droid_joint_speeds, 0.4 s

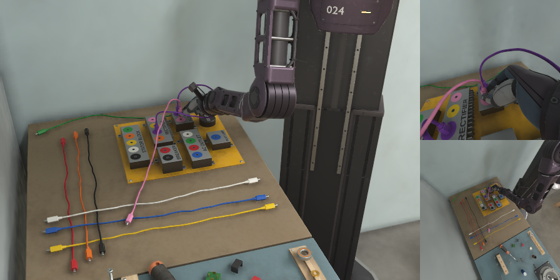R joints 32 -7 146 99 17 -13 30, -63 -428 52, 0 -76 -65, -100 2 -2, 0, tips 15 31 104, 15 47 105, 5 38 52, -9 36 47, -18 35 43. Torso joints 850. Base. Camera 1222 -39 829, -81 -20 -55, -23 97 -1

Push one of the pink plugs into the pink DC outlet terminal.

[0.04, 0.00, 0.01, 0.05, -0.02, -0.02, 0.00, 1.00, 0.000, 0.000, 0.000, 0.000, 0.000, 0.000, 0.000, 0.000, 0.000, 0.000, 0.000, 0.000, 0.000, 0.000, 0.000, 0.000, 0.000, 0.000, 0.000]
